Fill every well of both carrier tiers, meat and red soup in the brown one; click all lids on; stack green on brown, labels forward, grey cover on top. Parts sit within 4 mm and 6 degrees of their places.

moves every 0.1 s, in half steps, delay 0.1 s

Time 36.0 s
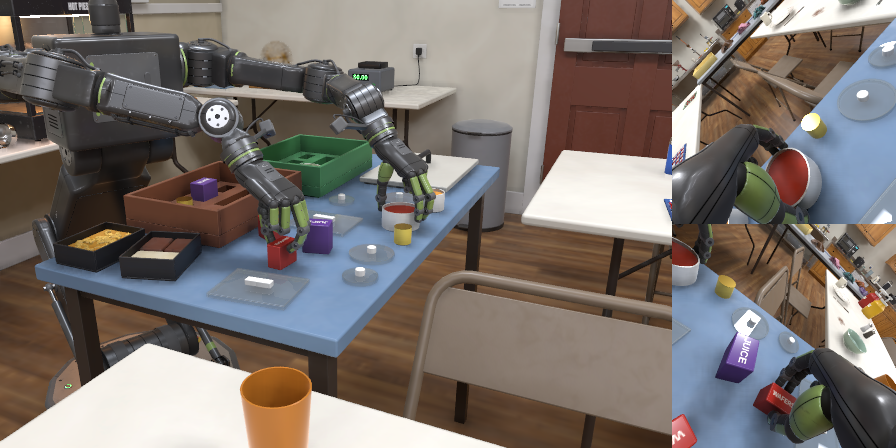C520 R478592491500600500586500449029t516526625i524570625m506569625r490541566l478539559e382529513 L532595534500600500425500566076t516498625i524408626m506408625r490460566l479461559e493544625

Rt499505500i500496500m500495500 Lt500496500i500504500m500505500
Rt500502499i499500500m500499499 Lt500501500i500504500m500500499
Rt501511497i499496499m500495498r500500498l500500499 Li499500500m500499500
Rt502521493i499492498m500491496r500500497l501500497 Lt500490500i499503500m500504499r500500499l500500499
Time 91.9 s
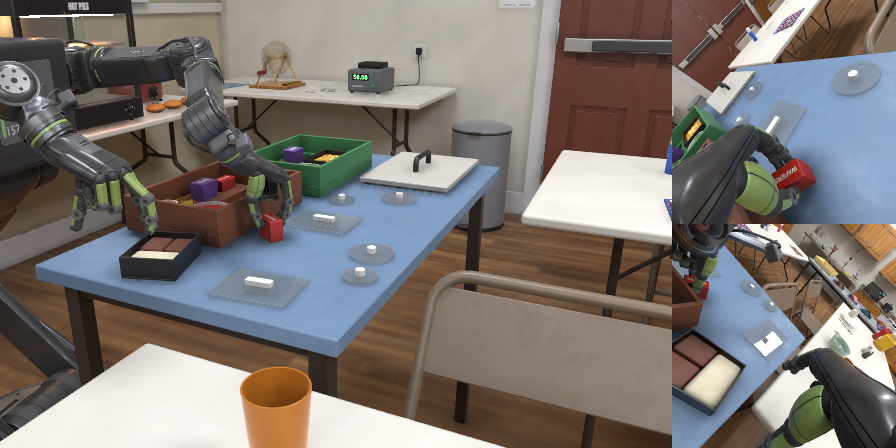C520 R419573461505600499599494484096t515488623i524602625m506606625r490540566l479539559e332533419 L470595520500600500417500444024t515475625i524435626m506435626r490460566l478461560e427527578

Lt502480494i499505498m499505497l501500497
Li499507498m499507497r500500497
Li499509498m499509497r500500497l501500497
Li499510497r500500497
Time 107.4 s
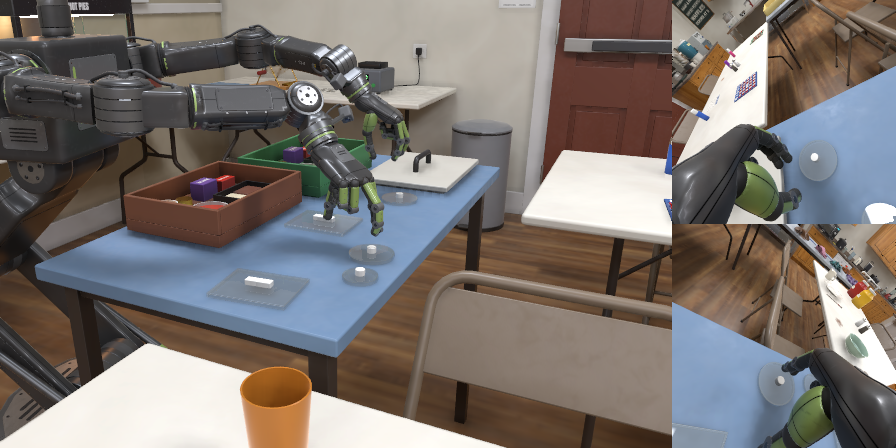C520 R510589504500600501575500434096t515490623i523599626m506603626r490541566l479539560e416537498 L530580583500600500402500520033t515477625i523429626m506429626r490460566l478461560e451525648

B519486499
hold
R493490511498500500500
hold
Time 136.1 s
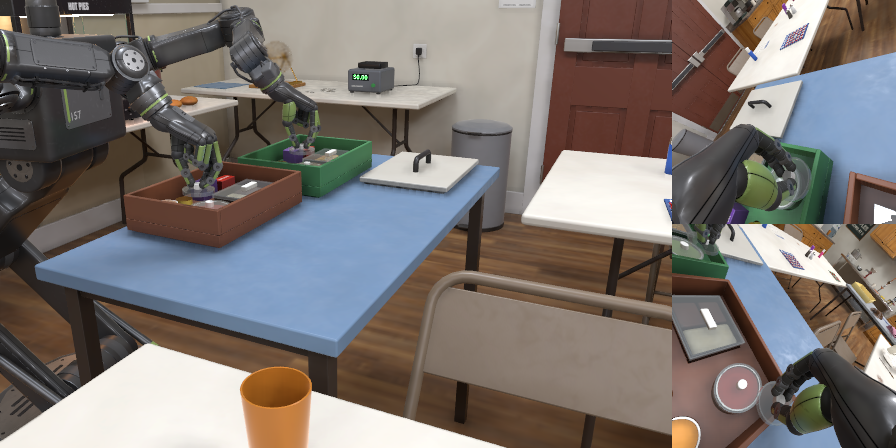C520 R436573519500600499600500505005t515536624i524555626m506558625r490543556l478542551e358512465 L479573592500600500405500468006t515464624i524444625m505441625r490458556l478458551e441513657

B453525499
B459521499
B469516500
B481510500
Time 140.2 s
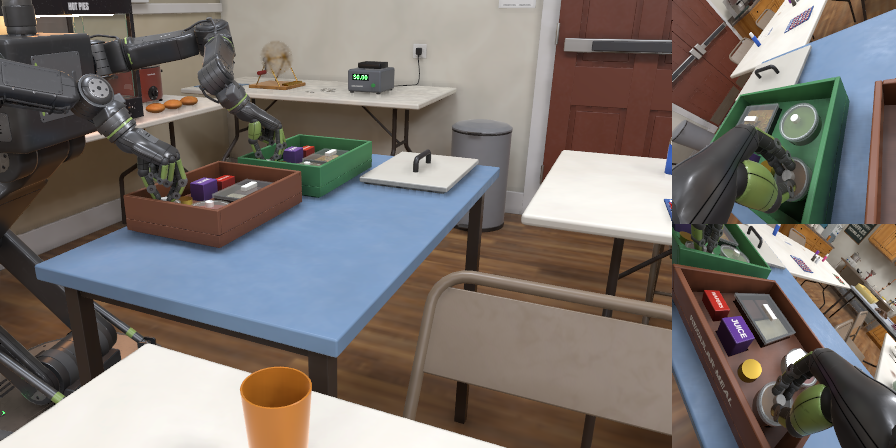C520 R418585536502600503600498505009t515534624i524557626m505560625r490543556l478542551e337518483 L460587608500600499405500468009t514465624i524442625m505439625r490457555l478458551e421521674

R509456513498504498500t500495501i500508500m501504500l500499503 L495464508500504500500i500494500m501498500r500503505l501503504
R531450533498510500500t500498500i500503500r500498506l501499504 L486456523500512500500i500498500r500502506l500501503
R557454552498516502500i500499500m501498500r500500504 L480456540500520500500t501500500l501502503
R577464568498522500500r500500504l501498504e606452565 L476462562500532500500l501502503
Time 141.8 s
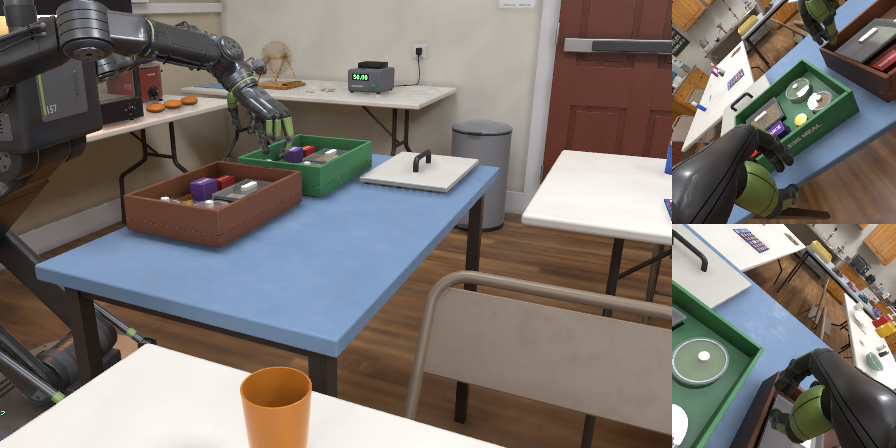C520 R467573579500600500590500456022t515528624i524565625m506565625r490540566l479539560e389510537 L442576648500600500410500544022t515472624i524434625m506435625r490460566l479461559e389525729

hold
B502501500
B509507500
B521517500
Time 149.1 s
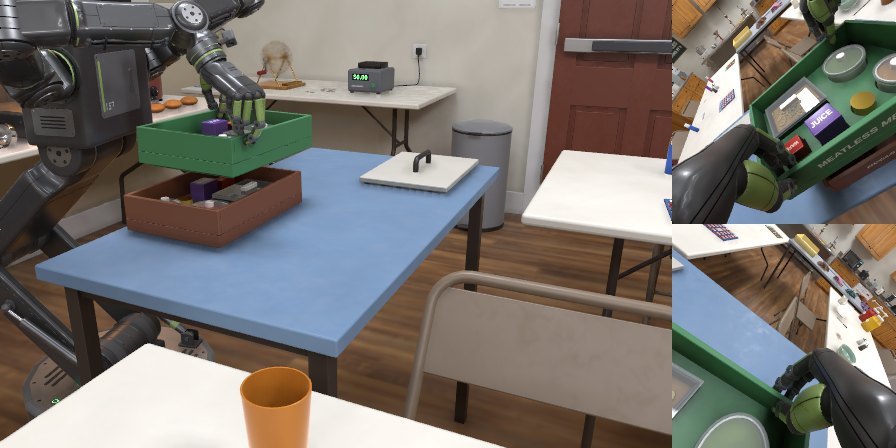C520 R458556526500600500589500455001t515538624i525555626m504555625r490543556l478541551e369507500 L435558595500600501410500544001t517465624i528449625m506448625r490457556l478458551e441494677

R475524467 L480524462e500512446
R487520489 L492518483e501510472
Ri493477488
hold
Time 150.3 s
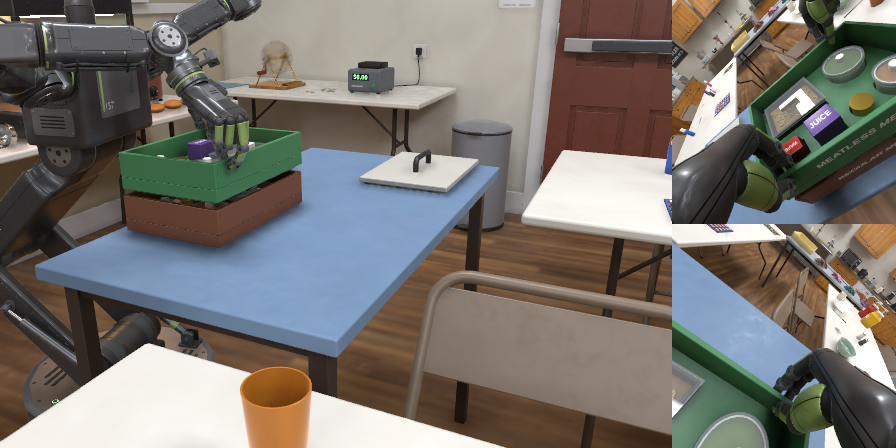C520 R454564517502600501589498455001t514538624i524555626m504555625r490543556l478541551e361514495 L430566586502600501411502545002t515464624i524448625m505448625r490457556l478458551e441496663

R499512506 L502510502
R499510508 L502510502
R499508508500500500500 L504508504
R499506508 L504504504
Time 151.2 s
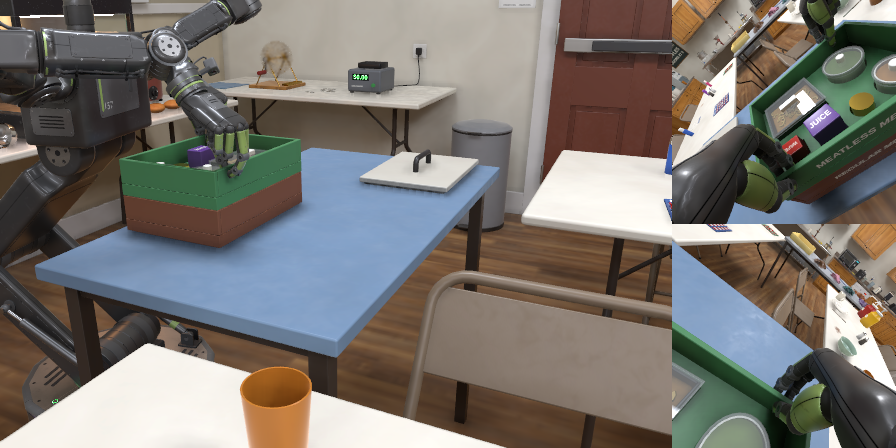C520 R454567517504600501589497454002t514538624i524555626m504555625r490543556l478541551e361515495 L430570586503600500411503545002t515465624i524448625m505447625r490457556l478458551e442498662

R499506508t500496500i500504500m499504500 L504504504t500504500i501496500m500496500
R499502506t501490500i501511499m500510500r500499502l500499501 L502502504t500509500i501488500m500488500r500501502l500501501
R498496504t501490500i500513498m501512500r500500504l501498505 L502492504t500509500i500487500m500487501r500503503l500501503
R498488502t501493500i499508499m502507500r500498506 L500472504t500506500m501491500r500502506l500501503
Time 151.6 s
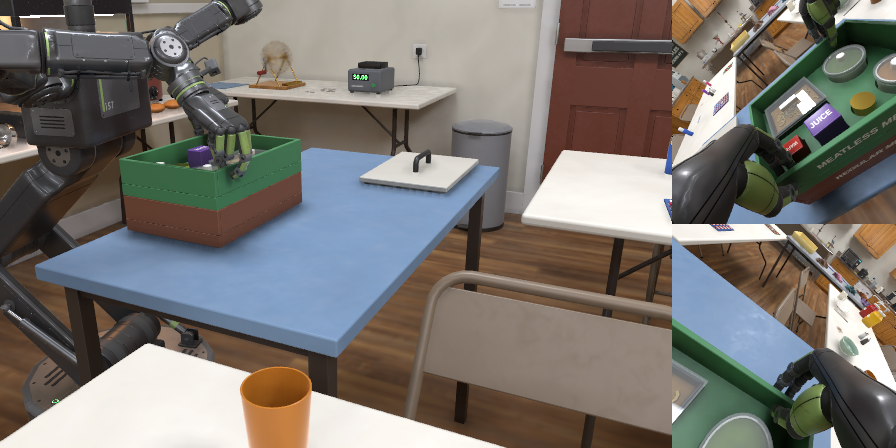C520 R454568518503600501589498455016t514531624i525562626m504563625r490542557l478541551e361515495 L431570586503600501411502545017t515472624i525440625m505440625r490458557l478459552e442498662

R498484502t501498500i499502499r500499503 L499452506t500499500i499496500r500501504l501502506
R498478502i500499500m501499500r500500502l500500502 L509450513l500500503
R498472500r500500502l500500502 L526458525500498500500r500500502l500500503
R496470496 L551472548500496500500r500500502l500500502
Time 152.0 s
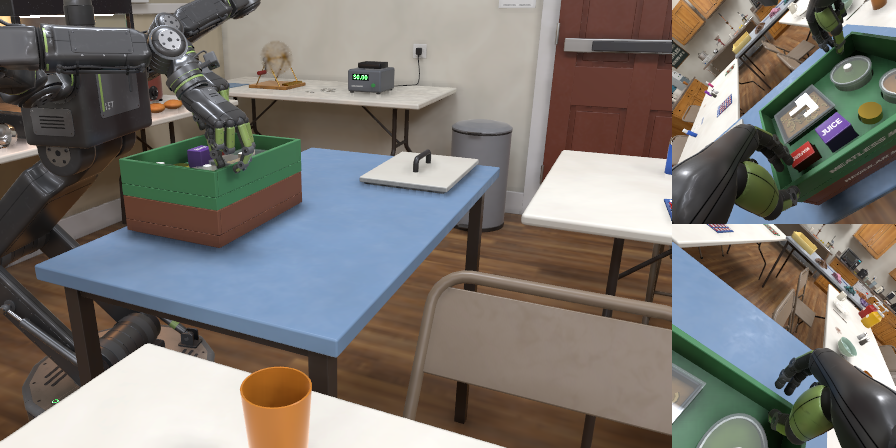C520 R454564517503600501589498455025t515527624i524567625m506567625r490542562l478539556e361515495 L432561588503600501411502545025t515473624i524433625m506434625r490459561l478460557e441495666

R495468487r500500502l500500502 L574480566500496500500
R494470477i500499500r500500502 L588488579500494502500r500500502
R491472469l501500502 L594492584500494502500r500500502l501500501
R488476461m501500500 L596494584500494500500r500500502e494524596
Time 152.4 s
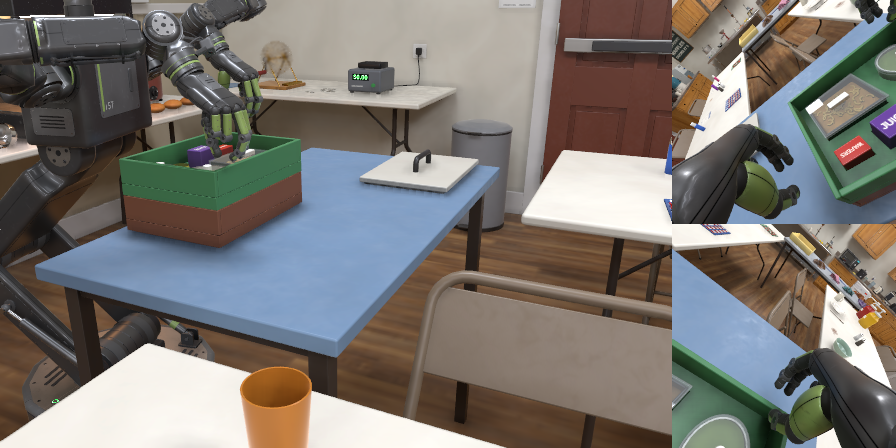C520 R453558513502600501589498455025t515527624i524567625m506567625r490541564l478539558e359514495 L449558602502600501409501541024t515473624i524433625m506434625r490460564l478461559e442497684

R485480454r500499501 L594498582500494500500r500500502e489524587
R485486452 L594500582498494500500
R485488450 L596502584498494500500
R487492454 L596504584500494500500
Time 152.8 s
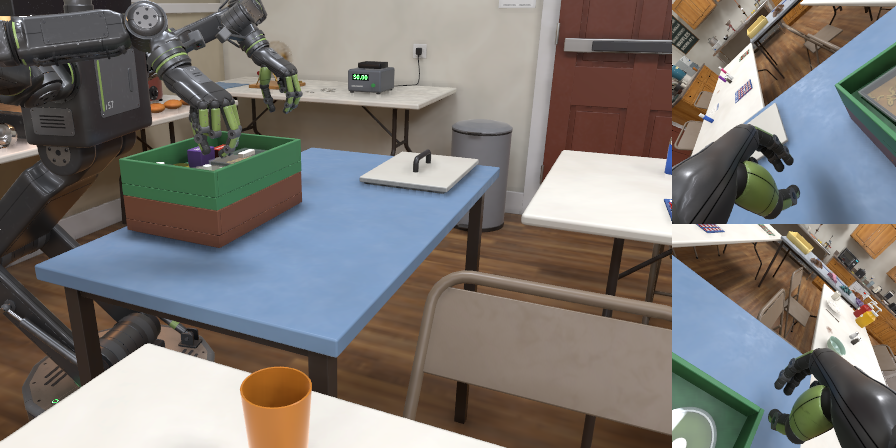C520 R450555503503600501589498455024t515527624i524566625m507567625r490541566l479539559e354516494 L470558619501600500407501537024t515473624i524433625m506434625r490460566l479461559e440503704

R486496456 L596508584500492500500
R488498461 L596510584500492500500
R490500465e488502499 L594512584500494500500
R493502473 L594516582500494500500
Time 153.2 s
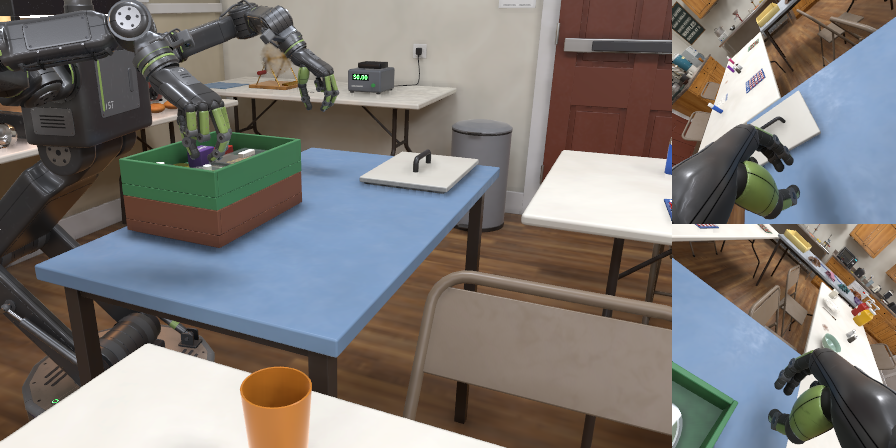C520 R448555493503600501589498455024t515527624i524566625m507567625r490541566l479539559e350519493 L492560637500600501405500533024t515473624i524433625m506434625r490460566l479461559e438511716

R492504479 L594522582498494498500e497520514
R493508485 L592528582498494498500
R495506493 L590534580500494498500
R498502498 L583544571500494500500
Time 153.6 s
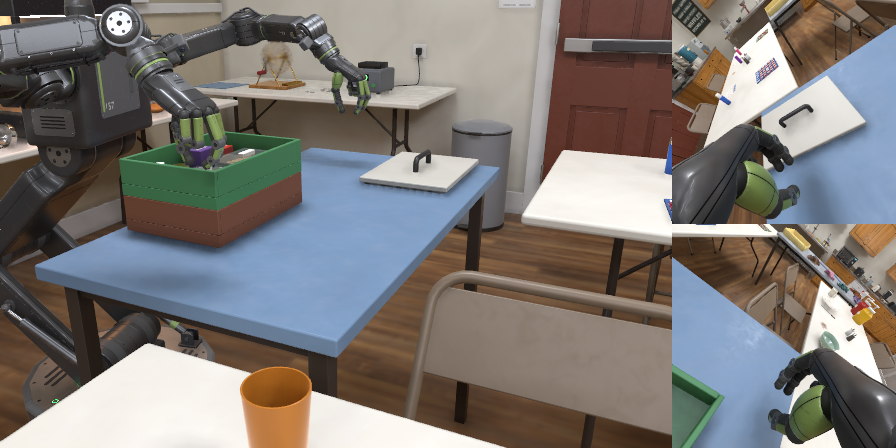C520 R446556489503600501589498455024t515527624i524566625m507567625r490541566l479539559e348520493 L513566655500600500404500529024t515473624i524433625m506434625r490460566l479461559e437516719

L570554560
L544552539498496498500
L520542518
L505522507
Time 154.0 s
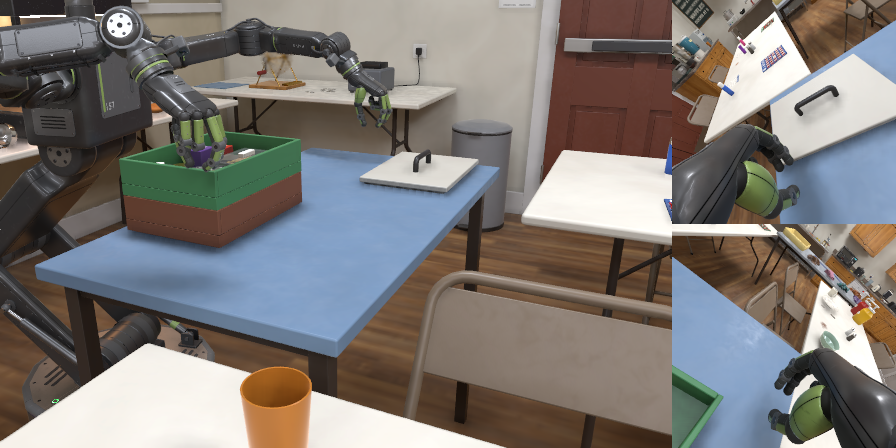C520 R447557489503600501589498455024t515527624i524566625m507567625r490541566l479539559e348520493 L526577666500600499403500525024t515473624i524433625m506434625r490460566l479461559e440523717

hold
hold
hold
L498498500
R500498504
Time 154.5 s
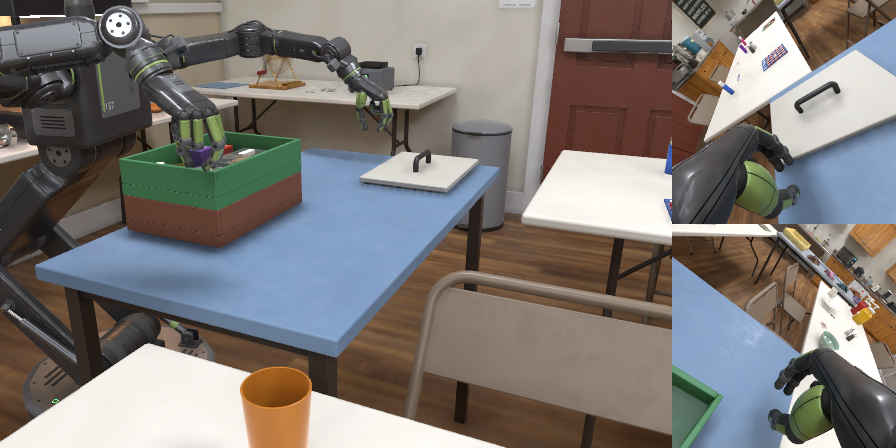C520 R447557489503600501589498455024t515527624i524566625m507567625r490541566l479539559e348520493 L526579666500600499403500525024t515473624i524433625m506434625r490460566l479461559e440524717

hold
hold
hold
B504502495
B515507482
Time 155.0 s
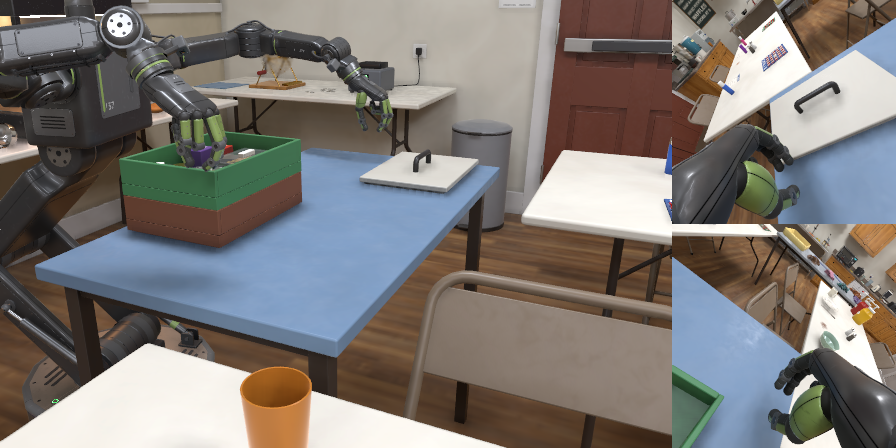C520 R447557489503600501589498455024t515527624i524566625m507567625r490541566l479539559e348520493 L526579666500600499403500525024t515473624i524433625m506434625r490460566l479461559e440524717

R502498502 B528512465
B539516451
B544518447
B541517451
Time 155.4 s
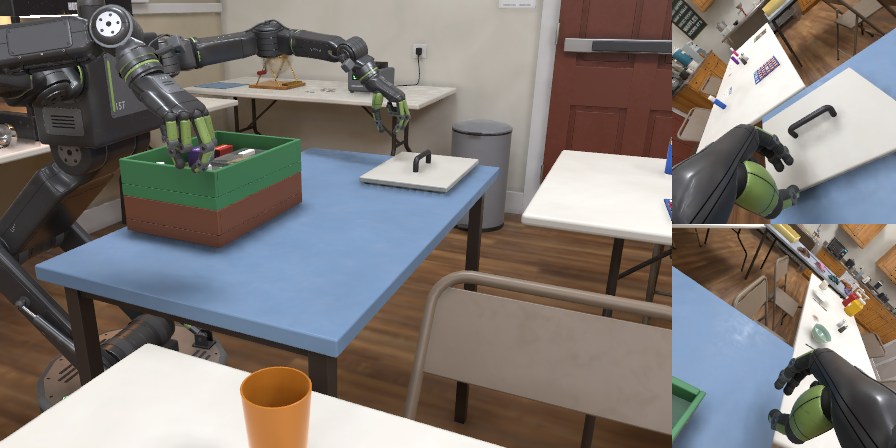C520 R444556482503600501585498447024t515527624i524566625m507567625r490541566l479539559e347520495 L540579651501600499406501534024t515473624i524433625m506434625r490460566l479461559e460524709

B530513463
B515506480
L486486503500500498500
hold
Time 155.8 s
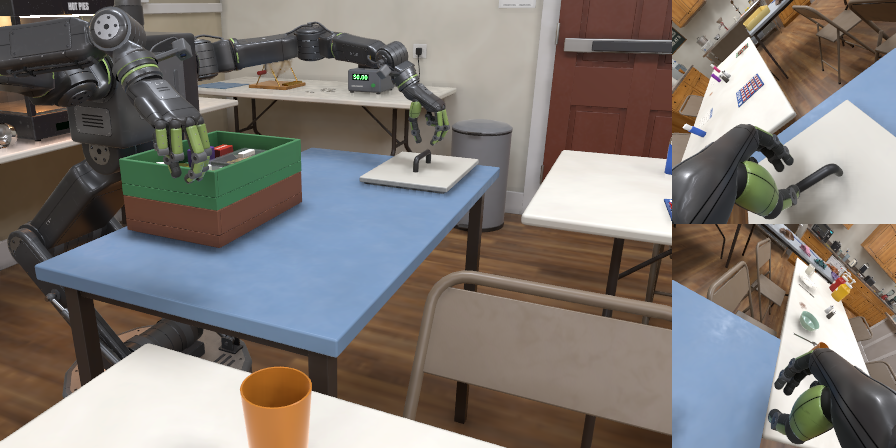C520 R444557474502600501578499437024t515527624i524566625m507567625r490541566l479539559e346520498 L558581631499600500411500545024t515473624i524433625m506434625r490460566l479461559e483524699

L496496500
hold
hold
hold
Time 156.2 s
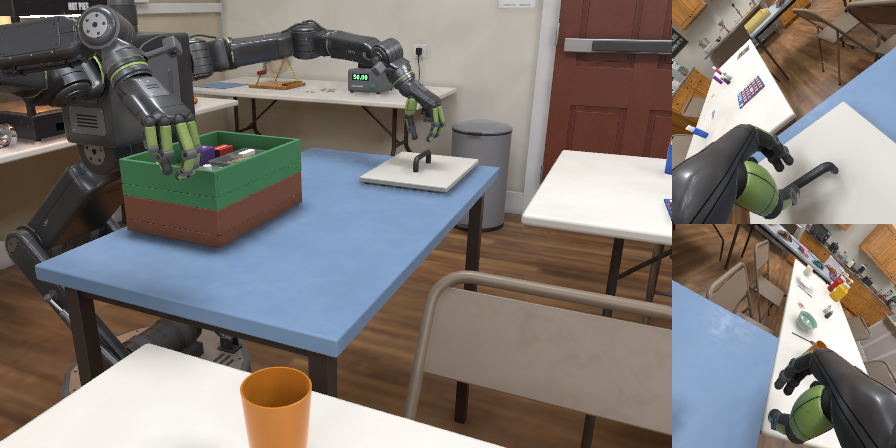C520 R441556474503600501578498437024t515527624i524566625m507567625r490541566l479539559e346520498 L556579631500600500411500545024t515473624i524433625m506434625r490460566l479461559e482524698

hold
hold
hold
L498514502
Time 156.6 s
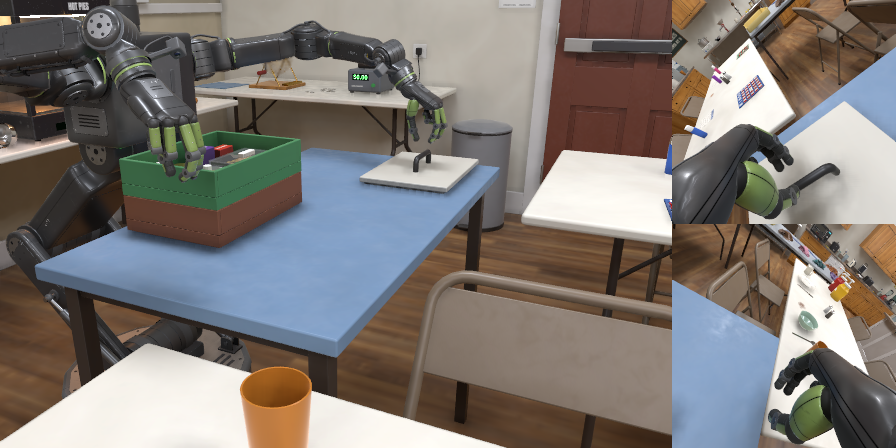C520 R442557474503600501578498438024t515527624i524566625m507567625r490541566l479539559e346520498 L557579631500600500411500545024t515473624i524433625m506434625r490460566l479461559e483524698

L498530502
L498538502
L498536502
L496532502
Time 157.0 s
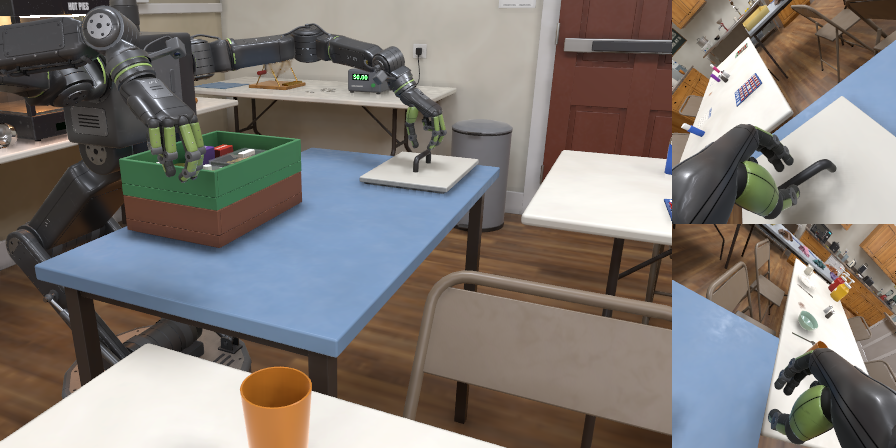C520 R442557474503600501578498438024t515527624i524566625m507567625r490541566l479539559e346520498 L556585631500600500411500545024t515473624i524433625m506434625r490460566l479461559e483526698

L498526502
L500514502
hold
hold
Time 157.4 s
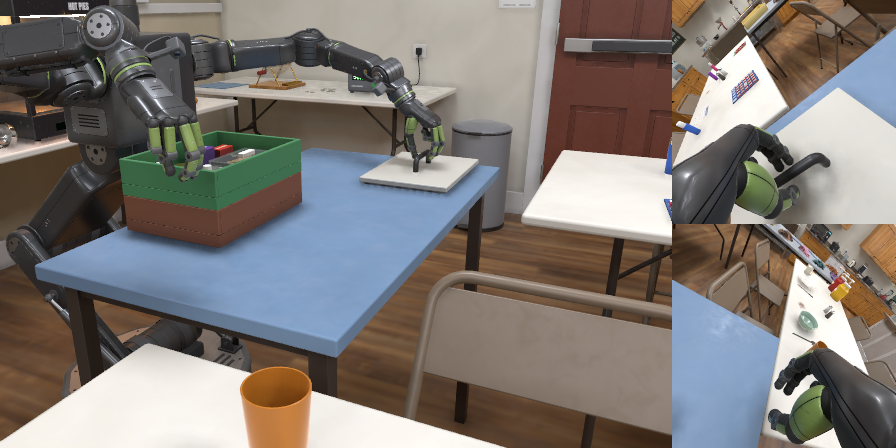C520 R442557474503600501578498438024t515527624i524566625m507567625r490541566l479539559e346520498 L556591631500600500411500545024t515473624i524433625m506434625r490460566l479461559e483529698

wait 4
L500498504
hold
hold
hold
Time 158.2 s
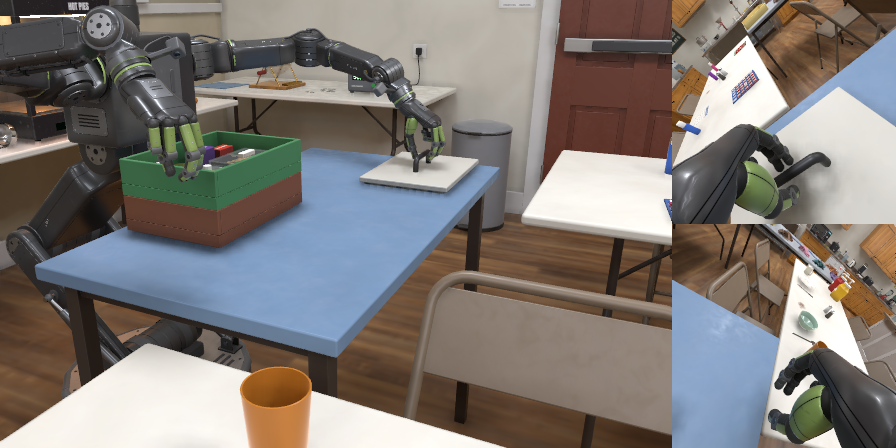C520 R442557474503600501578498438024t515527624i524566625m507567625r490541566l479539559e346520498 L556591631500600500411500545024t515473624i524433625m506434625r490460566l479461559e483529698

Lt500496500i500505500m500504500
hold
Lt500496500i500506500
Lt500496500i500506500m500504500
Lt500496500i500506500m500504501
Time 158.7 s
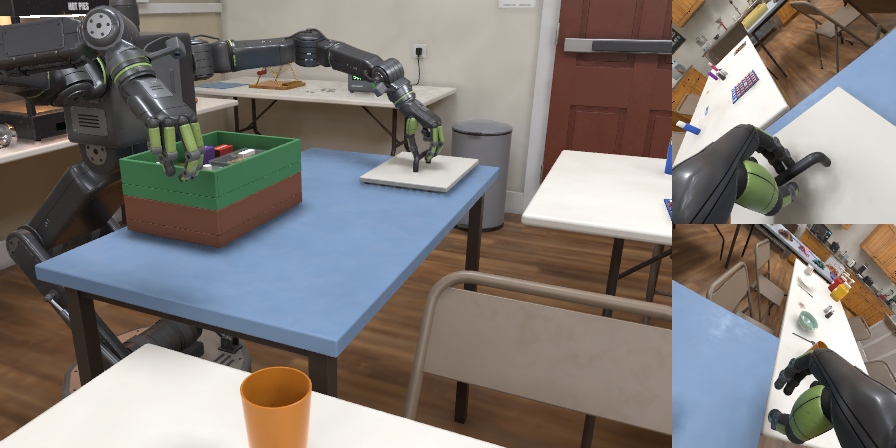C520 R442557474503600501578498438024t515527624i524566625m507567625r490541566l479539559e346520498 L556591631500600500411500545015t515469624i524439626m506437625r490460566l479461559e483529698

Lt500496500i500506499m500504500
Lt500498500i499501499m500505500
Lt500501500m500503500
Lt500493498i499505499m500502499r500500499
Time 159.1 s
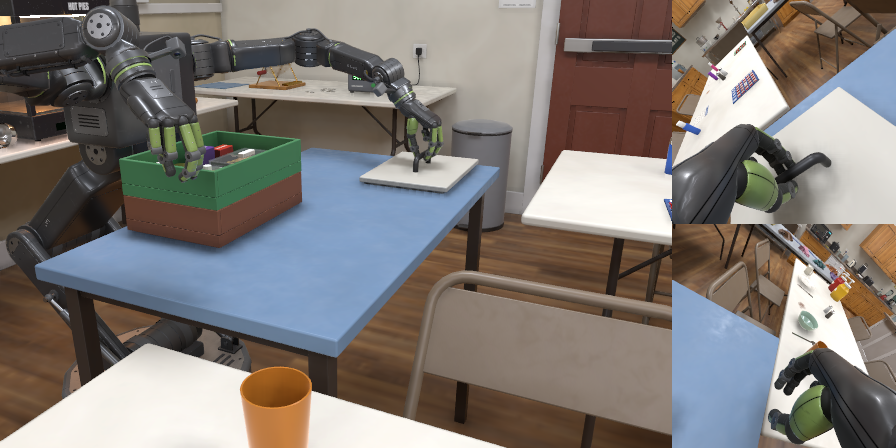C520 R442557474503600501578498438024t515527624i524566625m507567625r490541566l479539559e346520498 L556591631500600500411500545010t515467625i524441626m506442626r490460566l479461559e483529698

Lt501486496i499509498m500505497r500500497l500500498
Lt502481494i498511497m500507496
Lt501483494r500500497l501500497
R498494500 L498482500t501483494i498511496m499508496r500500497
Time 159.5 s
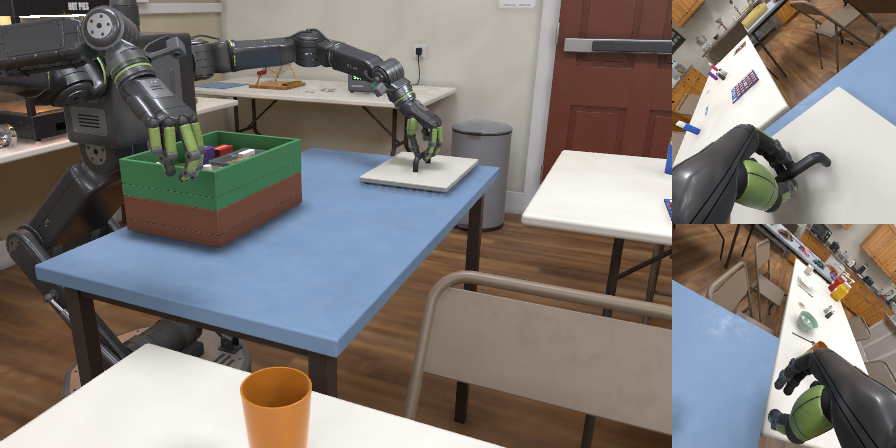C520 R442557474503600501578498438024t515527624i524566625m507567625r490541566l479539559e346520498 L556591631500600500411500545007t515465624i524443626m507442625r490460564l479461558e483529698

R494490495 L496458500r500500497l501499498
R491486489 L487426493r500500497l500500498
R488488481 L472398483
R483490474 L453388469t503483494i498509497r500500497l500500498
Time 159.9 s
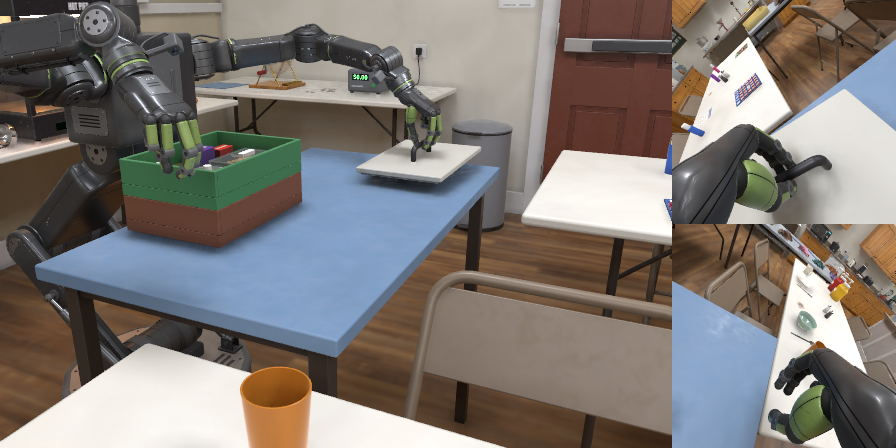C520 R441555472503600501578498438024t515527624i524566625m507567625r490541566l479539559e346520498 L555581630500600500411500545007t514465624i524444626m506442625r490460560l479460555e482526699

R479492466 L436396455
R478494460 L421410446e493448487
R478496458 L412422439m500508497r500499498l500499498
R478498460 L406434436
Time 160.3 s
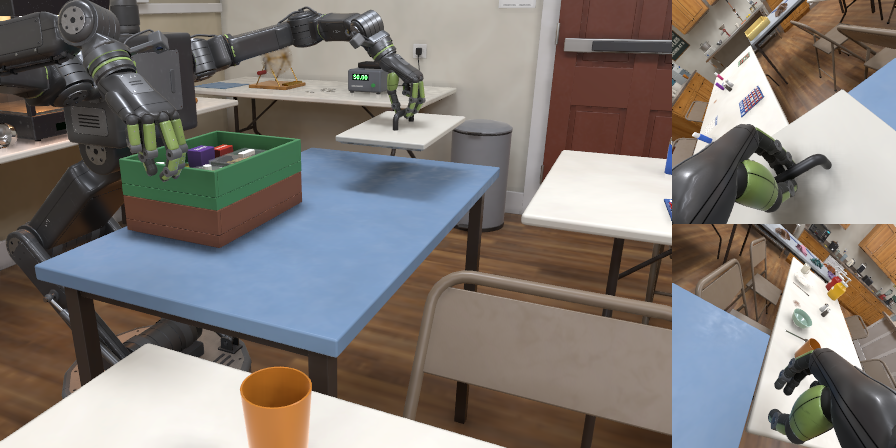C520 R437554464503600501578498438024t515527624i524566625m507567625r490541566l479539559e345521498 L540560620500600500411501545007t515465624i525443626m506442625r490460558l479460553e481516699

R480502464 L402444434
R481504468 L401452431i497510496r499499499l500499499
R485504474 L399458429
R490506483 L397462429e496456443
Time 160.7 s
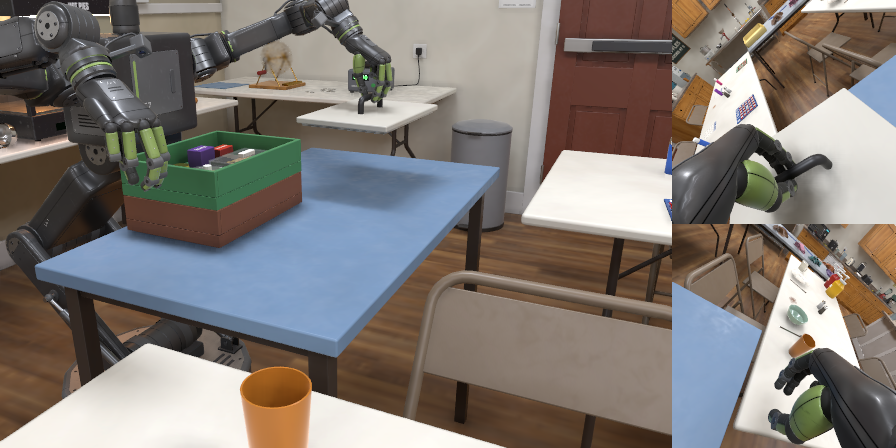C520 R433555456503600501578498438024t515527624i524566625m507567625r490541566l479539559e344522498 L519549605501600500410501545007t515465624i524443626m507442625r490459556l478459551e480507693

R493506491 L397468429r500498500e492454437
R496504498 L397474429e489458431
L395478431
L395480431
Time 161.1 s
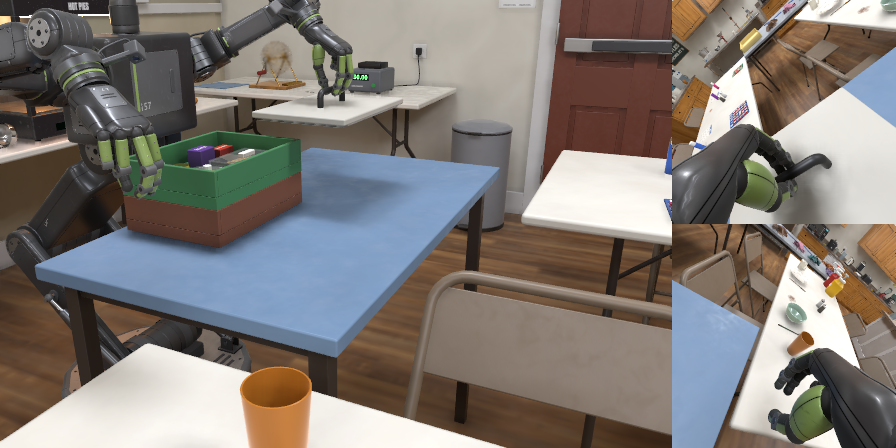C520 R432557453503600501578498438024t515527624i524566625m507567625r490541566l479539559e343523498 L496543589500600500410500545007t515465624i524443626m507442625r490457556l478458551e478498680

L395484429
R498496504 L395490427
L395492429
L395496429e456474403
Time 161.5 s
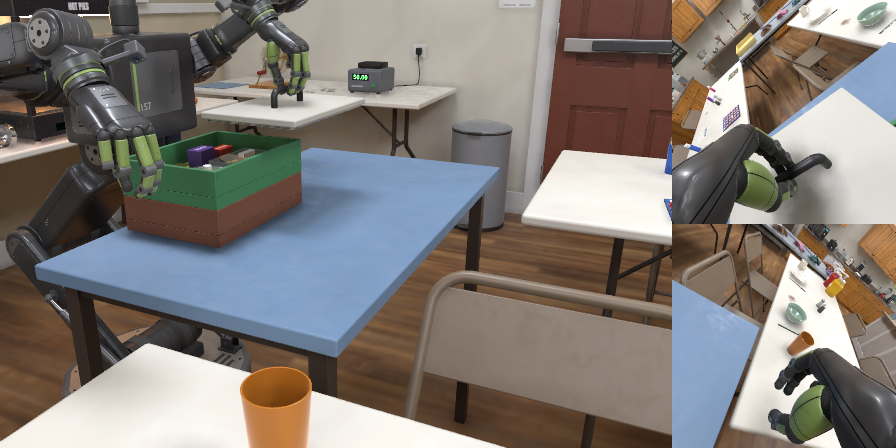C520 R432557453503600501578498438024t515527624i524566625m507567625r490541566l479539559e343523498 L473541573500600500411500545007t515465624i524443626m507442625r490457556l478458551e473491661

L395500429e448480402
L399508431e446490404
L402514436e443500408
L421518448e451504425
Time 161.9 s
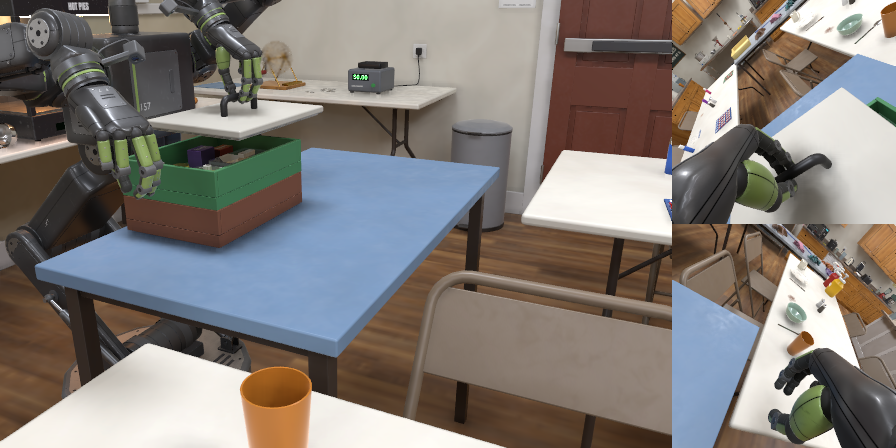C520 R432557453503600501578498438024t515527624i524566625m507567625r490541566l479539559e343523498 L450543557500600500410500545007t515465624i524443626m507442625r490457556l478458551e463487641

L449524467e471516447
L475520485e491520467
L490508499
L498496504
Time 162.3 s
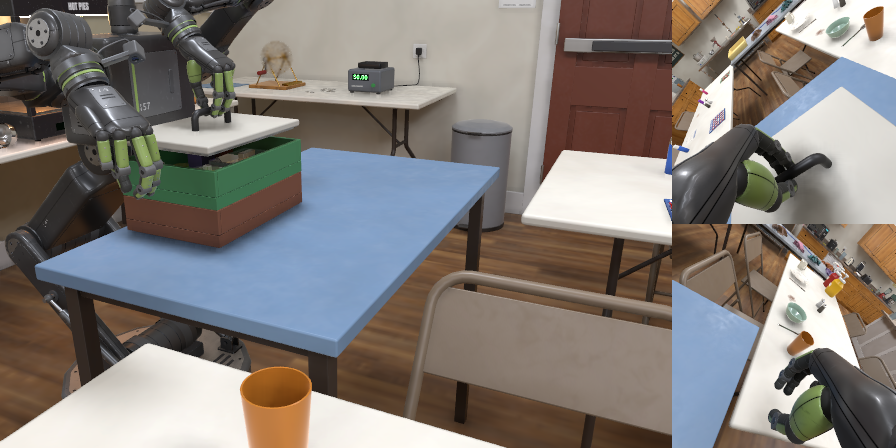C520 R432557453503600501578498438024t515527624i524566625m507567625r490541566l479539559e343523498 L440548550500600500410500545007t515465624i524443626m507442625r490457556l478458551e456489629

hold
hold
hold
L504504504500498500500
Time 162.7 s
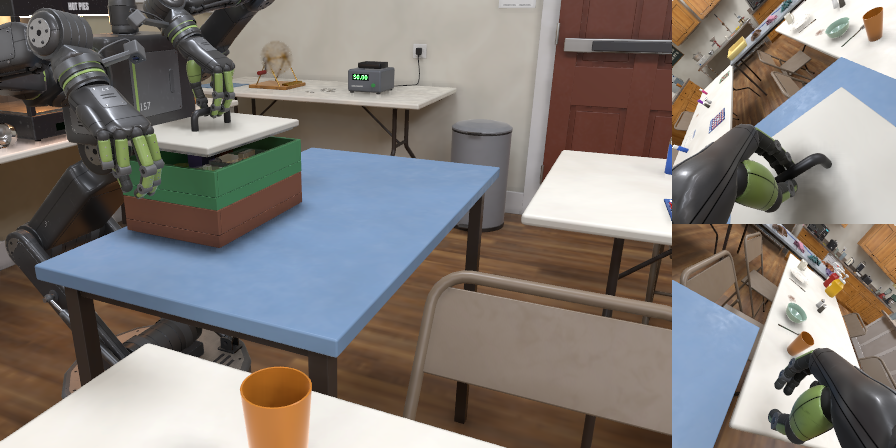C520 R432557453503600501578498438024t515527624i524566625m507567625r490541566l479539559e343523498 L440548550500600500411500545007t515465624i524443626m507442625r490457556l478458551e456489628

L505512507500496500500
L503514506
L502514504e507520491
L500514504e511528487
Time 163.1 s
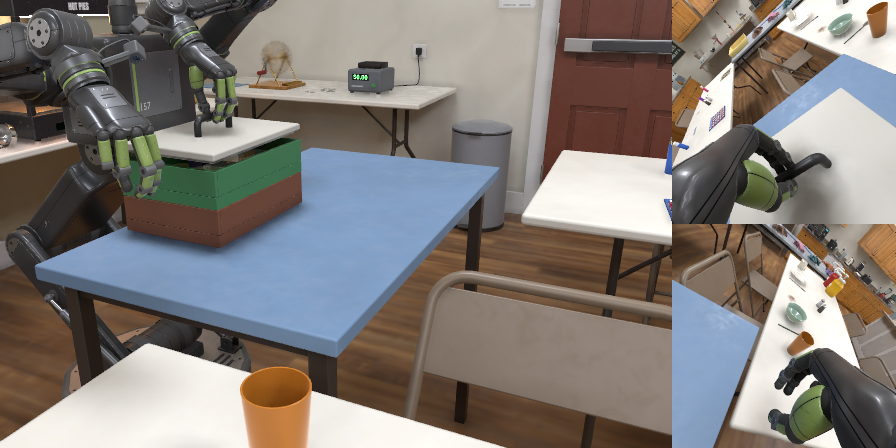C520 R432557453503600501578498438024t515527624i524566625m507567625r490541566l479539559e343523498 L441551550500600500410500543007t515465624i524443626m507443625r490457556l478458551e457490628

L500514504e509524489
L500514504i499509497m499508496e503514490
L498512504e501510492
L498504502
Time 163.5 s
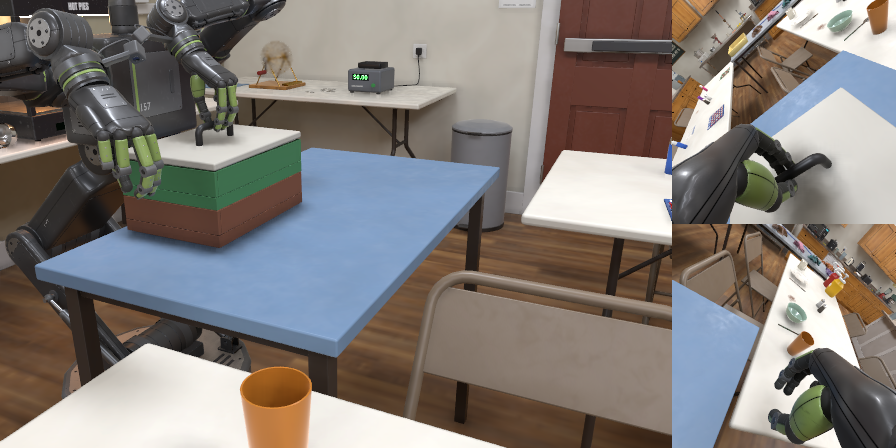C520 R432557453503600501578498438024t515527624i524566625m507567625r490541566l479539559e343523498 L441555550500600500410500543007t515465624i524443626m506442625r490457556l478458551e459495627

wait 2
R500498502 L498500504t501491497i499504498m500504498
Lt500501500i499500500m500501500
L500498502t500502500i500498500m500498500
L500496502t500504500i500496500m500496500
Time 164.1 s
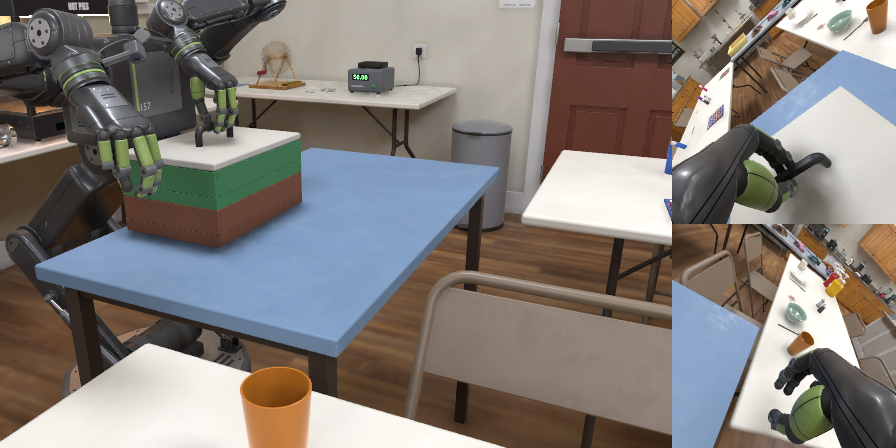C520 R432557453503600501578498438024t515527624i524566625m507567625r490541566l479539559e343523498 L441556550500600500410500543008t515466624i525443626m506442625r490457556l478458551e460496627

L498494504t500510500i501487500m500489500r500501502l500501501
L498488504t500522500i499481500m500479500r500502505l501503503
L500472504t500527500i499475500m500474500r500501504l500501504
L500454504t500520500i499479500m500479500r500503504l500501503
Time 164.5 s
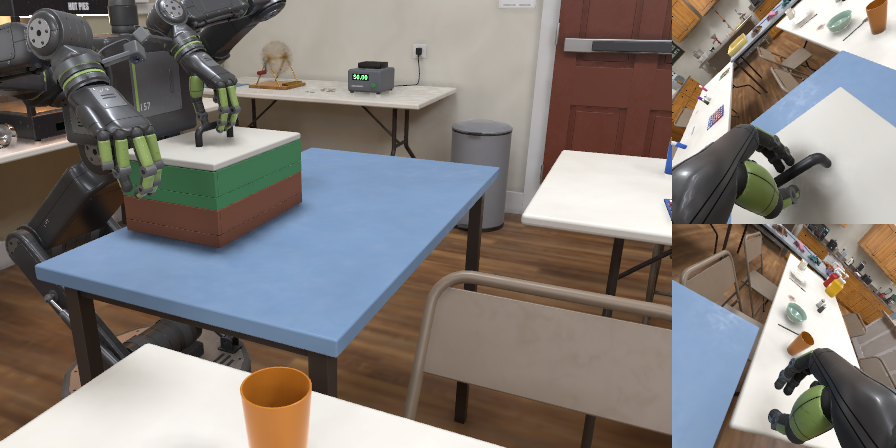C520 R432557453503600501578498438024t515527624i524566625m507567625r490541566l479539559e343523498 L441555550500600500410500543030t515476625i525431626m506431626r490458558l478459552e459495627

L500436504i500487499r500502504l500499504
L498424504l501501504
L498434502l501501504
L498454502r500500502e479474504
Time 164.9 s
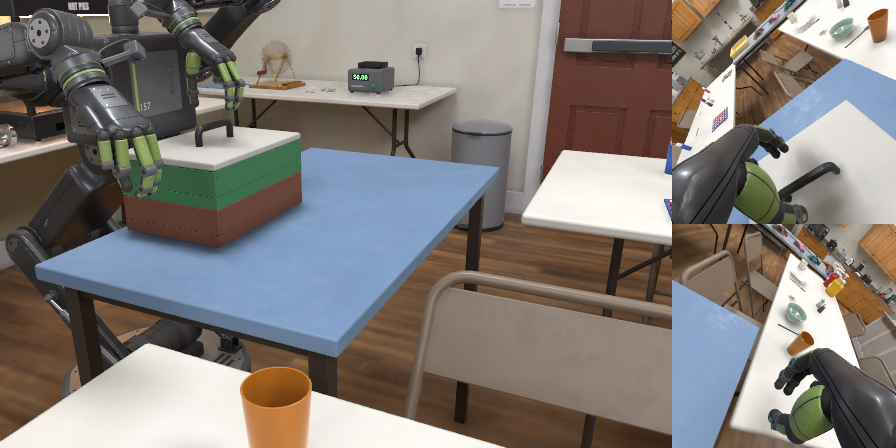C520 R432557453503600501578498438024t515527624i524566625m507567625r490541566l479539559e343523498 L441542550500600500410500543071t515496625i524411625m506410626r490460564l478460557e457490629

L500476502
L500490504
Lr500499501
hold
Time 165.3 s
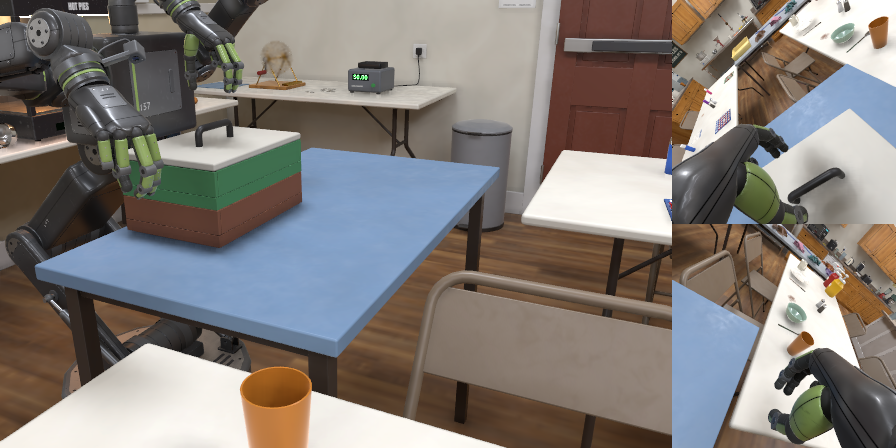C520 R432557453503600501578498438024t515527624i524566625m507567625r490541566l479539559e343523498 L441536550500600500410500543071t515497625i524410625m506410626r490461565l479461559e455487630

hold
hold
hold
hold
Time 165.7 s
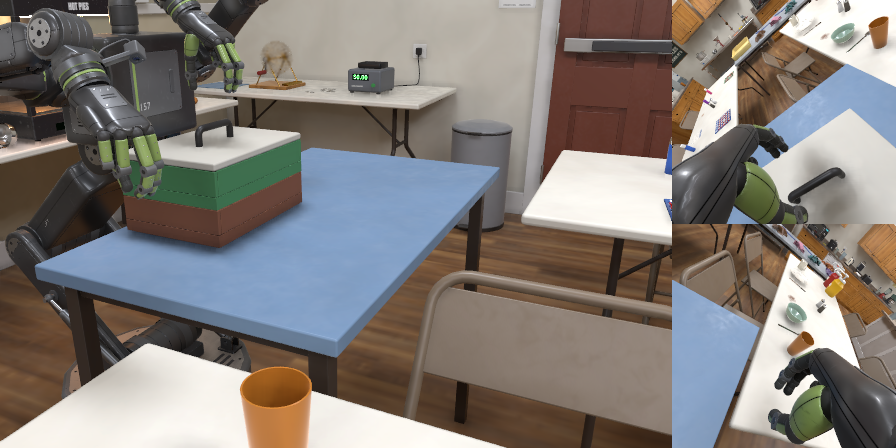C520 R432557453503600501578498438024t515527624i524566625m507567625r490541566l479539559e343523498 L441536550500600500410500543071t515497625i524410625m506410626r490460566l479461559e455487630

hold
hold
hold
hold
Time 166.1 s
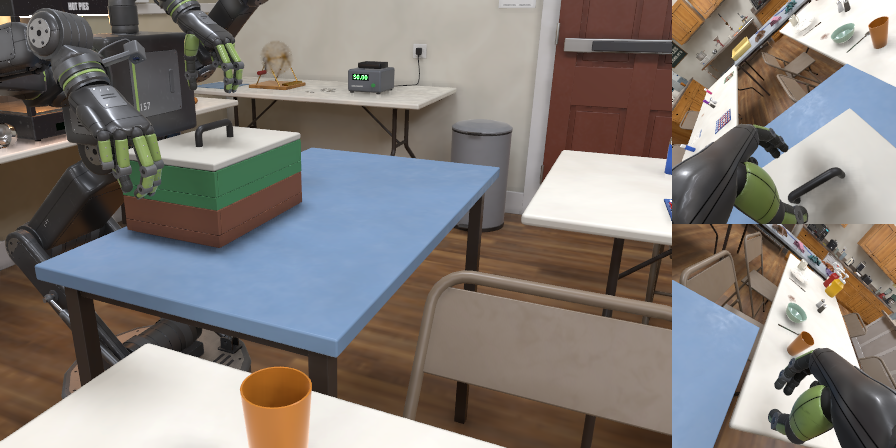C520 R432557453503600501578498438024t515527624i524566625m507567625r490541566l479539559e343523498 L441536550500600500410500543071t515497625i524410625m506410626r490460566l479461559e455487630

done
